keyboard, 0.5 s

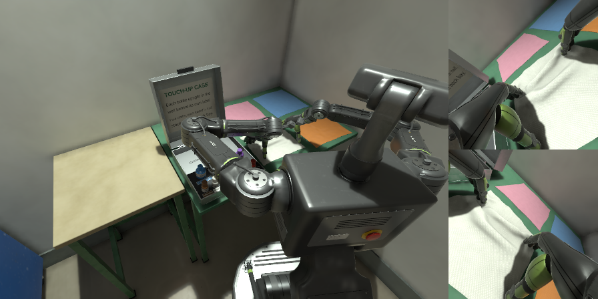R 323 682 839, 1 100 -1, -62 1 78, 96, tips 15 -13 123, 22 106 124, 4 106 125, -13 107 121, -28 103 103. L 156 681 743, 1 100 -1, 38 -1 -92, 96, tips 15 12 123, 21 -106 124, 4 -105 126, -12 -107 122, -28 -104 102. Base. Camera 1497, 0 68 73, 100 1 0

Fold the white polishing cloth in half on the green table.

R> a1 r16 w1 thumb 0 4 1 index -1 -3 1 middle 0 2 -1 ring 0 -3 0 little 0 -2 1 L> a1 r16 w2 x1 thumb 0 -4 1 index 0 6 2 middle 0 -3 -1 ring 0 8 0 little -1 5 3
